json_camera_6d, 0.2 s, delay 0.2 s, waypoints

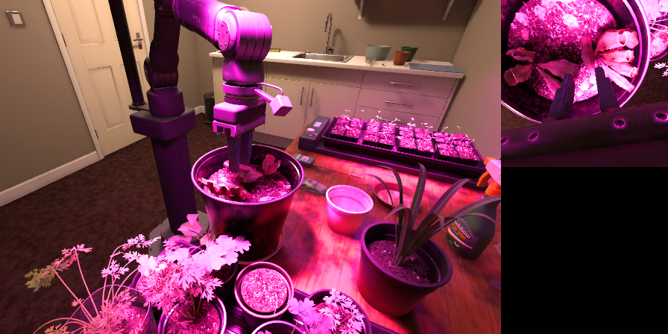R -22 -9 492, -5 90 44, -50 35 -79, 30. Camera 476, 1 -85 -52
{"arm": {"position": [-0.022, -0.009, 0.492], "rotation": [0.863, 0.264, -0.432, -0.503, 0.354, -0.788], "gripper": 0.030}}

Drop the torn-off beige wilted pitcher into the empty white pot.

{"arm": {"position": [-0.006, -0.009, 0.485], "rotation": [0.855, 0.274, -0.440, -0.515, 0.348, -0.784], "gripper": 0.030}}
